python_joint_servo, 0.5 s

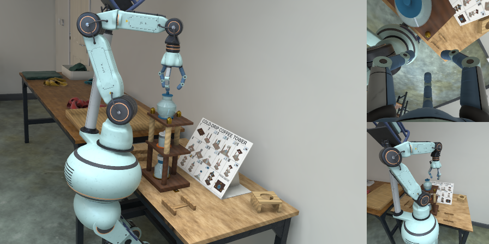R joints 35 -37 121 5 87 40, 150 -85 509, 1 -1 -100, 26 -97 1, 60, tips 0 -38 146, 33 19 146, -33 19 146. Torso joints 248. Base. Camera -637 -1434 839, 52 80 -30, 85 -52 9
arm.servo_j([0.612, -0.645, 2.120, 0.090, 1.526, 0.697])
arm.gripper.move(0.060)
arm.move_thumb(0.000, -0.038, 0.146)
arm.move_index(0.033, 0.019, 0.146)
arm.move_middle(-0.033, 0.019, 0.146)
torso.move(0.248)
base.move(0.000, 0.000, 0.000)

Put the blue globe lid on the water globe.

finish()
